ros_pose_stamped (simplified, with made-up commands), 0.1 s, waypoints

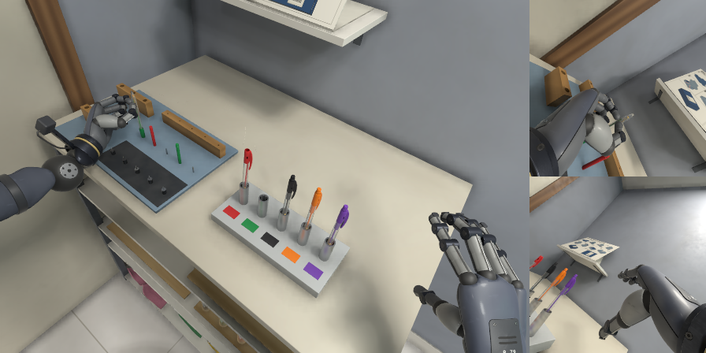R 541 -253 181, 67 61 -42, 31 28 91, 96, tips 15 -12 123, 21 106 124, 4 106 125, -13 107 122, -28 104 102. L 548 413 112, 94 -31 15, -31 -95 0, 0, tips 18 -35 107, 19 -54 108, 6 -44 65, -10 -43 57, -22 -41 52. Base. Camera 214 -182 553, 58 38 -72, 61 -79 8
right_pose: {position: {x: 0.5414, y: -0.2530, z: 0.1806}, orientation: {x: 0.343, y: 0.771, z: 0.491, w: 0.218}}
right_gripper: {position: 0.0960}
right_thumb: {thumb_x: 0.0150, thumb_y: -0.0121, thumb_z: 0.1231}
right_index: {index_x: 0.0211, index_y: 0.1057, index_z: 0.1242}
right_middle: {middle_x: 0.0040, middle_y: 0.1064, middle_z: 0.1253}
right_ring: {ring_x: -0.0125, ring_y: 0.1067, ring_z: 0.1216}
right_little: {little_x: -0.0282, little_y: 0.1044, little_z: 0.1022}
left_pose: {position: {x: 0.5483, y: 0.4132, z: 0.1121}, orientation: {x: 0.644, y: -0.105, z: 0.749, w: 0.119}}
left_gripper: {position: 0.0000}
left_thumb: {thumb_x: 0.0177, thumb_y: -0.0354, thumb_z: 0.1073}
left_index: {index_x: 0.0192, index_y: -0.0541, index_z: 0.1080}
left_middle: {middle_x: 0.0061, middle_y: -0.0445, middle_z: 0.0645}
left_ring: {ring_x: -0.0103, ring_y: -0.0425, ring_z: 0.0573}
left_little: {little_x: -0.0216, little_y: -0.0413, little_z: 0.0522}
base: {forward: 0.0000, left: 0.0000, turn_left: 0.000}

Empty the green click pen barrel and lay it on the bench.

right_pose: {position: {x: 0.5417, y: -0.2530, z: 0.1811}, orientation: {x: 0.345, y: 0.772, z: 0.488, w: 0.216}}
right_thumb: {thumb_x: 0.0149, thumb_y: -0.0120, thumb_z: 0.1231}
right_index: {index_x: 0.0211, index_y: 0.1056, index_z: 0.1243}
right_middle: {middle_x: 0.0039, middle_y: 0.1063, middle_z: 0.1253}
right_ring: {ring_x: -0.0126, ring_y: 0.1067, ring_z: 0.1216}
right_little: {little_x: -0.0282, little_y: 0.1043, little_z: 0.1022}
left_pose: {position: {x: 0.5529, y: 0.4172, z: 0.1118}, orientation: {x: 0.644, y: -0.105, z: 0.748, w: 0.119}}
left_gripper: {position: 0.0003}
left_thumb: {thumb_x: 0.0179, thumb_y: -0.0397, thumb_z: 0.1053}
left_index: {index_x: 0.0195, index_y: -0.0492, index_z: 0.1052}
left_middle: {middle_x: 0.0061, middle_y: -0.0446, middle_z: 0.0646}
left_ring: {ring_x: -0.0106, ring_y: -0.0419, ring_z: 0.0578}
left_little: {little_x: -0.0208, little_y: -0.0404, little_z: 0.0528}
base: {forward: -0.0002, left: 0.0001, turn_left: 0.000}
